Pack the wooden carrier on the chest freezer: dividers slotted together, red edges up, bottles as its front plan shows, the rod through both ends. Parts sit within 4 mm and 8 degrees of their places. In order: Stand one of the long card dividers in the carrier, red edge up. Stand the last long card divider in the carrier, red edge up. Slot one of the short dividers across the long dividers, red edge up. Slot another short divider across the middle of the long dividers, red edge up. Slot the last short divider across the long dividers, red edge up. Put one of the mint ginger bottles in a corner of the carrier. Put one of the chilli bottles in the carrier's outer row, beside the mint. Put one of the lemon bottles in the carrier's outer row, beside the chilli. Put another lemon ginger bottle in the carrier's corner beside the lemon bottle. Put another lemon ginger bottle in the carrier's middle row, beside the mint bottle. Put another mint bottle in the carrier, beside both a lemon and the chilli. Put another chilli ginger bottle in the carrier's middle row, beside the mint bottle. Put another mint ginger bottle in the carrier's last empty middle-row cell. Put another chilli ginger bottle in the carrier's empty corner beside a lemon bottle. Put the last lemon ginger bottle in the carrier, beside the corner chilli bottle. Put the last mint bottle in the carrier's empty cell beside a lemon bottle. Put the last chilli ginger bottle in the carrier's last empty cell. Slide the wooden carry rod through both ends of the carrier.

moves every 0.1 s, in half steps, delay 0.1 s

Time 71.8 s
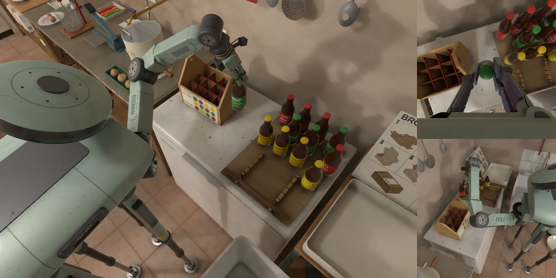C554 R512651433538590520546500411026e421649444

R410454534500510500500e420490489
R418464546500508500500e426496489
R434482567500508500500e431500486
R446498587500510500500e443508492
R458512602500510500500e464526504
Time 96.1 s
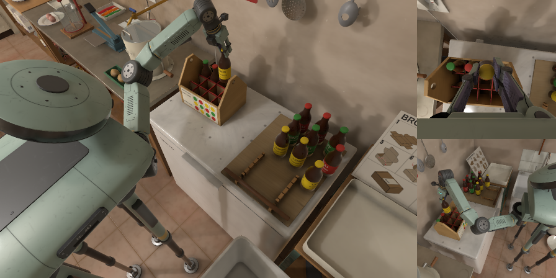C554 R502660487526591533579500438026e413653446

R499528498
R499530498
R499534498
R499542498
R500560500
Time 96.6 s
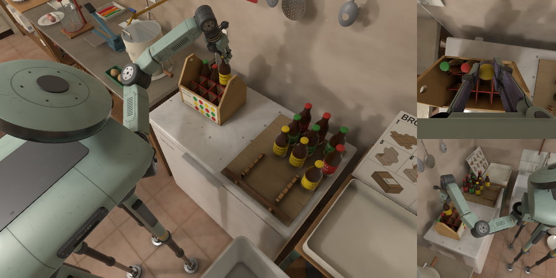C554 R503669487526590533579500438026e410657447

R500574500
R500572500
R497560499
R499546498
R499532498
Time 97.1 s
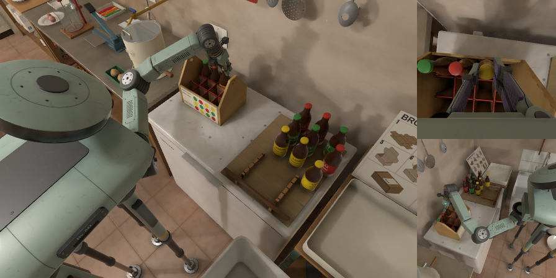C554 R502687487526591533579500438026e406667449

R499514498
R497502499
hold
hold
R500502500500500500511
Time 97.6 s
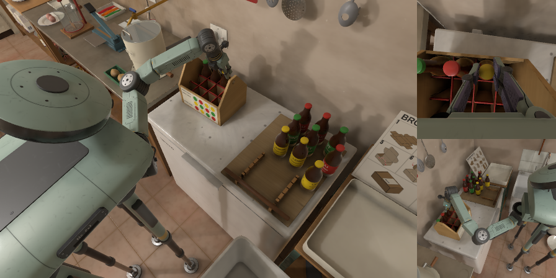C554 R502690487527590533579500438026e404669450

hold
hold
hold
R498486496
R496460491
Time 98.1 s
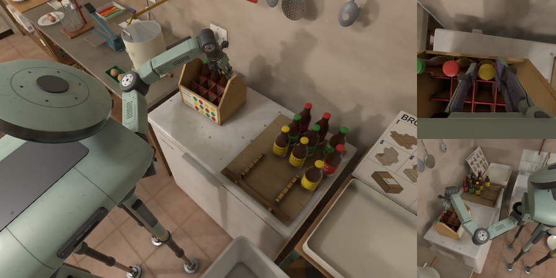C554 R502690487527590533579500438037e404669450

R497442488e509476496
R505438487500502500500
R522450481499504503500
R545460468499506503500
R563472450498510501500
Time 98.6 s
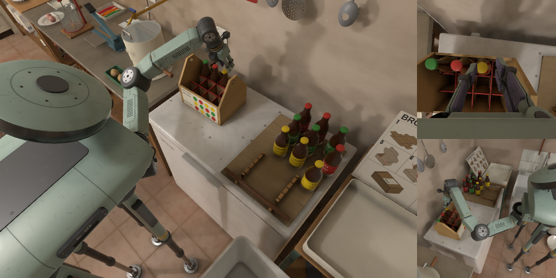C554 R505676483527591532577500437037e408663449

R575478434498514501500
R572484419497516504500
R565492409497516504500
R558498404497516504500
R552504400495516504500e552496493
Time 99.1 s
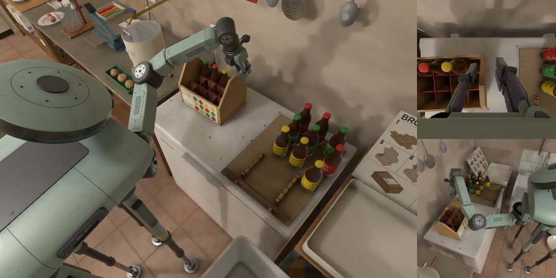C554 R522672463528592527569500427037e423656447

R551506398495516504508e554498492
R553508397495516504500e557494489
R550506401495516504500e558492486
R551506398495516504500e565496483
R550506401495516504500
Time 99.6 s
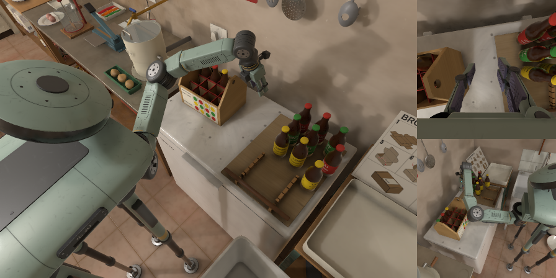C554 R536674437528594520557500418045e438654444

R550506401497516504500
R550504401497516504500
R551506398495518504500
R550506401495518504500
R548506404498516505500
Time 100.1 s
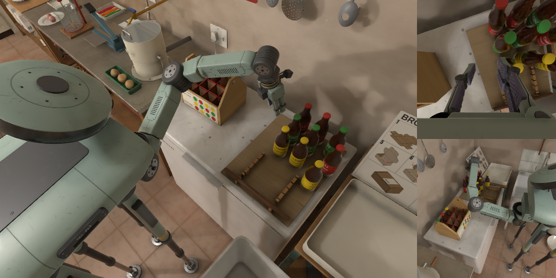C554 R549675410526596513544500410045e455652437

R541508419497512504500
R530514442499508503500
R517516470498506501500
R506508488
hold
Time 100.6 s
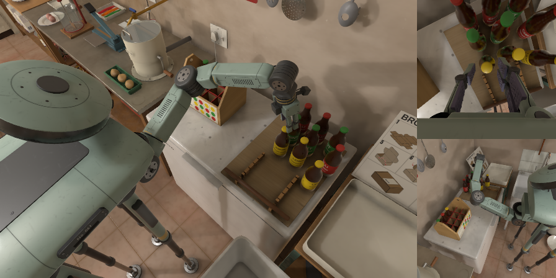C554 R557678394524597510536500407045e468651429

hold
hold
R498516501
R497532499
R497542499
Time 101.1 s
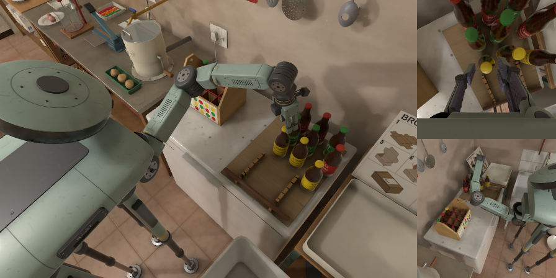C554 R557680394524597509536500407045e468652429

R500540500e501524511
R500534500e502524510
R500526500
R499514498
hold
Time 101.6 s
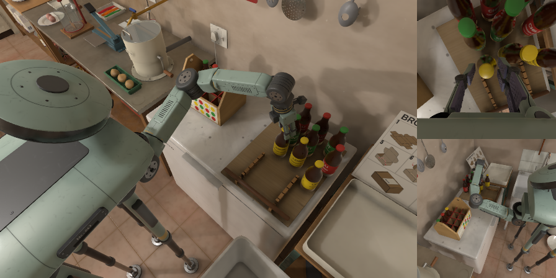C554 R557689394524597509536500407045e468657432

hold
R501500502500500500460
R500500500500500500460
R500500500500500500460
R500500500500500500460
hold
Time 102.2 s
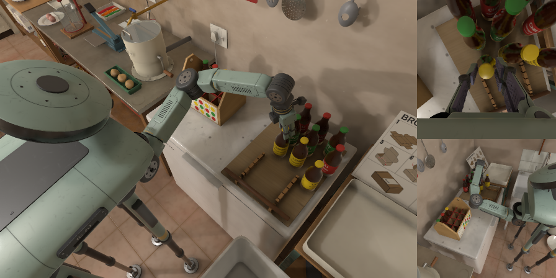C554 R557689394524597509536500407032e468658432

hold
hold
hold
hold
hold
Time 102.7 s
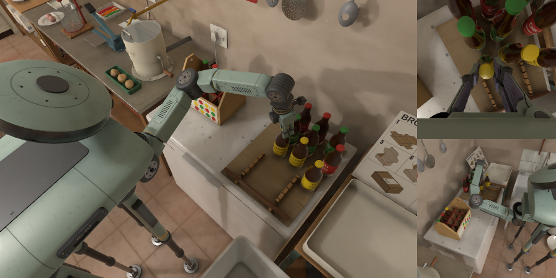C554 R557689394524597509536500407027e468658432

R500476500
R498452501
R487434506500504500500
R474432515499506498500
R453440531499512498500
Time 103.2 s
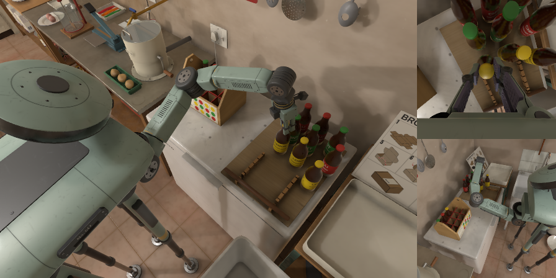C554 R556682395524597509536500407026e467654431

R435452546500516500500
R422454555500520500500
R418450556500520500500
R416450557500520500500e431506533
R415450558501522502500e421492524
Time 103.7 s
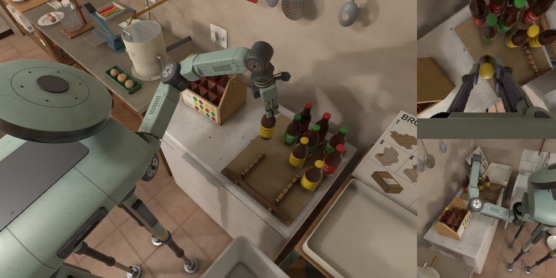C554 R539668406526597505522499402026e452651438

R416452557500522500500e413482517
R413450559502522499500
R415452558502522499500e418488510
R416454560501522502500e420484505
R416454557500522500500e425486500
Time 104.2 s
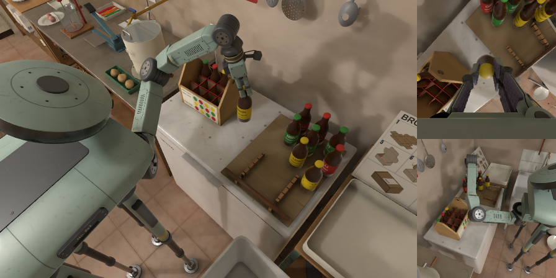C554 R517656422526596500502500400026e431649443

R415452558500522500500e424482494
R417454564500522500500e431482490
R423460567501522502500e435478484
R439474573500520500500e455488488
R458486575500518500500e472496493
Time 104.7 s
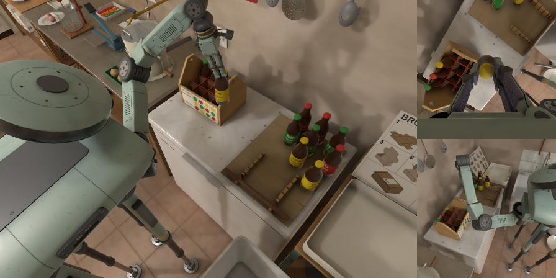C554 R495645438525597495481500402026e412645442

R484500578500518500500e497500499
R510514577500516500500e520502504
R538528580500516500500e545510510
R556538577502516499500e563514512
R561540568502516499500e569514510
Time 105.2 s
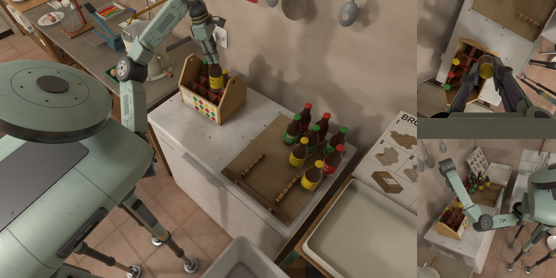C554 R493646458524596490466499406026e413645442

R561536559502514499500
R554530549500512500500
R549530543500510500500
R543528535502508499500
R536524529502506499500
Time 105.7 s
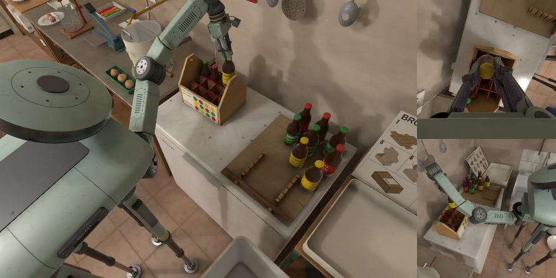C554 R507655473523596487454499411026e430648443

R523514516
R511502504
R502496499
hold
R502498499
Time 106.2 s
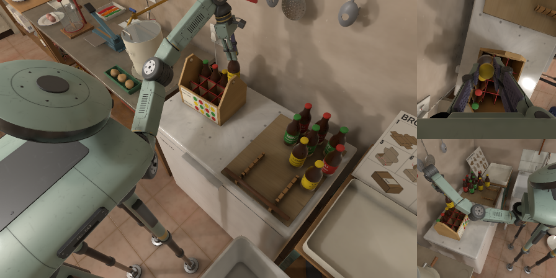C554 R512659477523596487452500412026e436649442

R506500495500504500500
R510504489500508500500
R509510491500512500500
R503516496500518500500
R500522500500524500500
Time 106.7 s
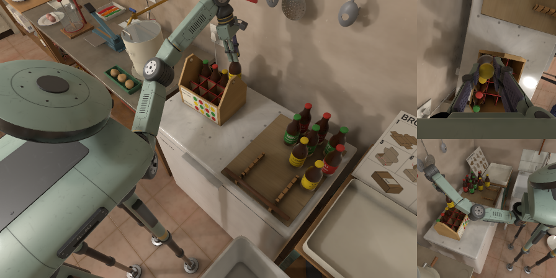C554 R514660476522597486447500415026e437650442

R500526500500528500500
R500526500500530500500
R497528499500532500500
R497532499500530500500e500510504
R500542500500524500500e489510505
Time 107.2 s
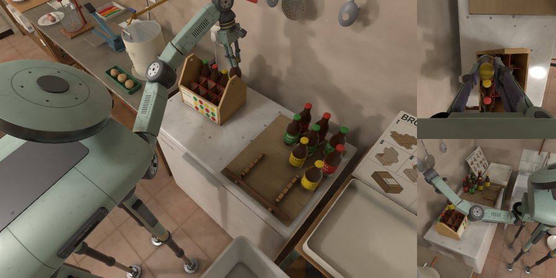C554 R514667476518597481428500431026e438654444

R500556500500514500500e479522512
R498568501e467526515
R498566501e466518512
R497552499e476514509
R499538498e486516507
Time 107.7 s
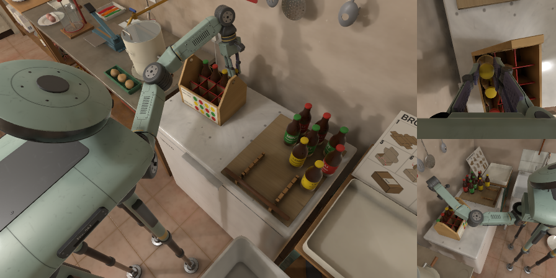C554 R514683476516597479420500440026e432659447

R500526500e494514505
R500514500e495508503
hold
hold
hold
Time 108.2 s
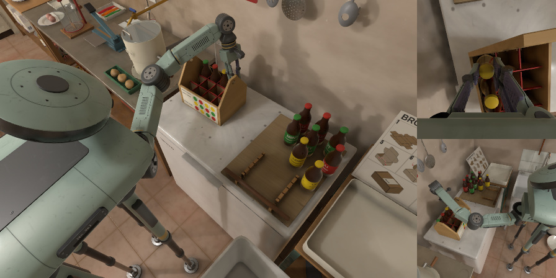C554 R514690476516597479420500440026e430662448

R500500500500500500511
hold
hold
hold
hold
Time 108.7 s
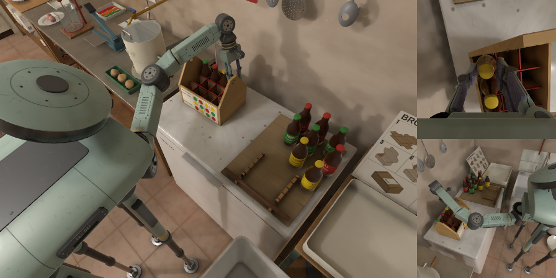C554 R514690476516597479420500440038e430662448

hold
R498486501
R495460504
R500440504500498500500
R507432501500494500500
R521440497500488500500
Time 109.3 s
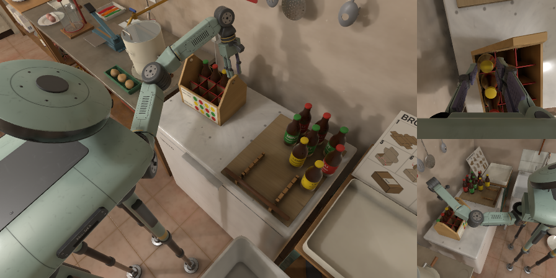C554 R514681477516596479421500439038e432658447

R534454493500482500500
R541470485497478499500
R542482476499474498500
R542488458499472498500
R545496437499468498500
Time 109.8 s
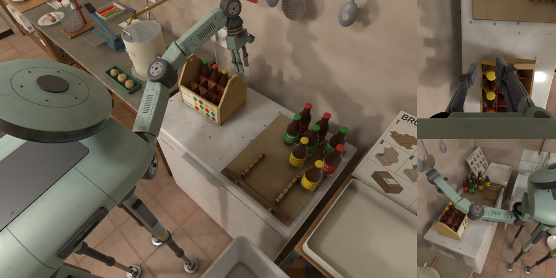C554 R523672473520596482434500425038e440652443

R546500420499464498500
R546504414499462498500
R543504413499462498500
R544504415499462498500
R545504417499462498508e512494492
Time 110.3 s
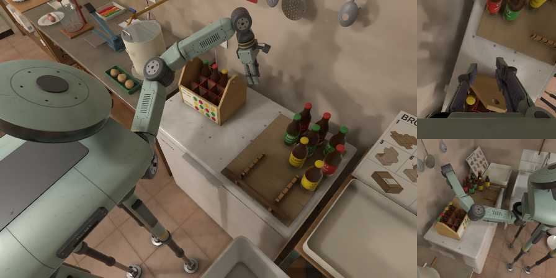C554 R535672452526596489462500408038e437649442

R546504414498462496500e525508497
R544504415498462496500e531510496
R545504417499462498500e543512493
R544504415499462498500e546500485
R544506415499462498500e551498481
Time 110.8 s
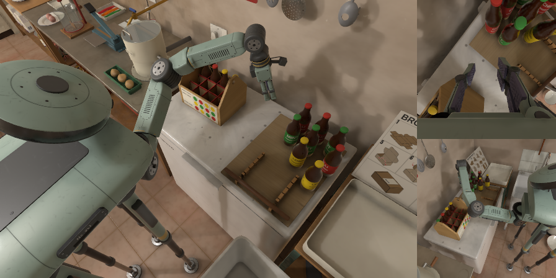C554 R546673429530595499495500400046e444650441

R543504413499462498500e557498475
R544504415499462498500e559492470
R546504414501462497500e564494463
R546504414501460497500e571500458
R545506412501460497500e570496451
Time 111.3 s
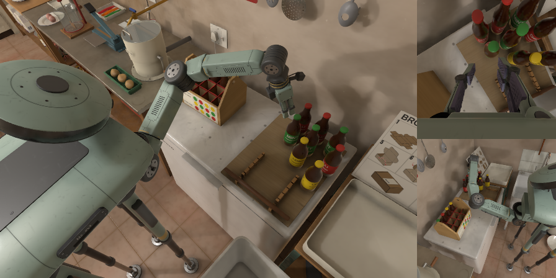C554 R558674407530595510529501404046e459648433

R544506415501462497500
R542506416501462497500
R541504419501464497500
R535508433501470497500
R525512450499478498500
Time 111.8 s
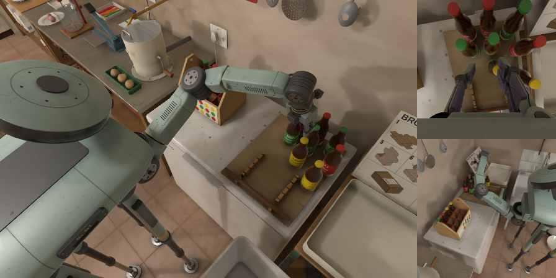C554 R569676385527594521560501420046e476645418

R514514473500488500500
R506508488
hold
R500500500499500498500
R500500500
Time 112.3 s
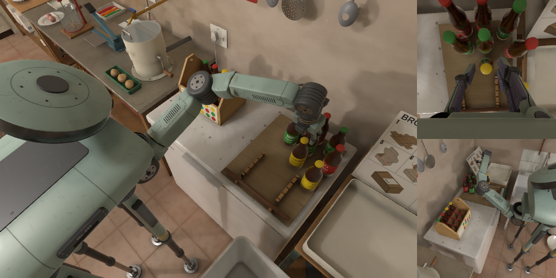C554 R571678380525594523566501425046e482645411

hold
R500508500
R498524501
R498536501
R499542503
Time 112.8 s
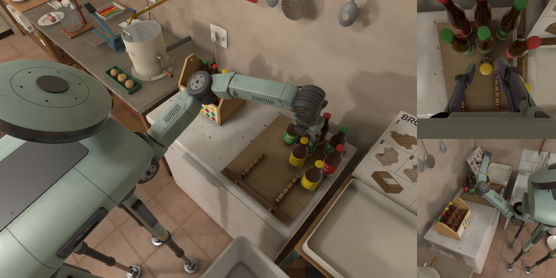C554 R571681380526594523566500425046e482646412

R500538500
R500532500
R499520498
R500508500
hold
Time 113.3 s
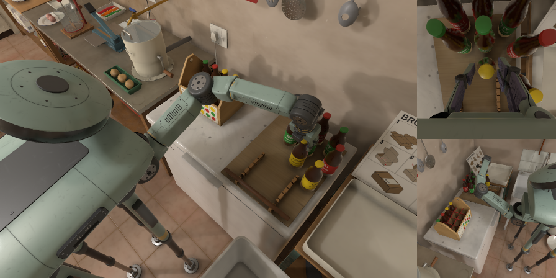C554 R571689380526594523566500425046e482649415

R500500500500500500460
R500500500500500500460
R500500500500500500460
R500500500500500500460
hold
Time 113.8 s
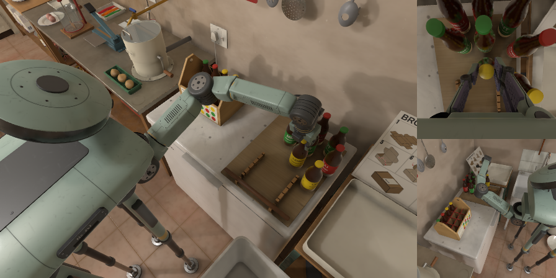C554 R571689380526594523566500425028e482649415

hold
hold
hold
hold
hold
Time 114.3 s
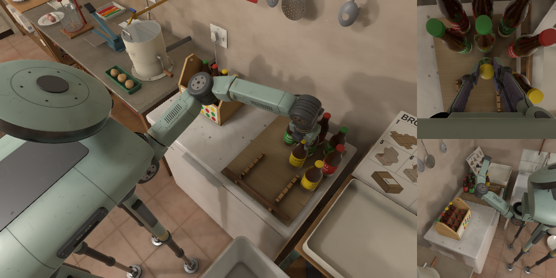C554 R571689380526594523566500425026e482649415

R500476500
R496452502
R486438507500498500500
R469440515500494500500
R448454531501490497500
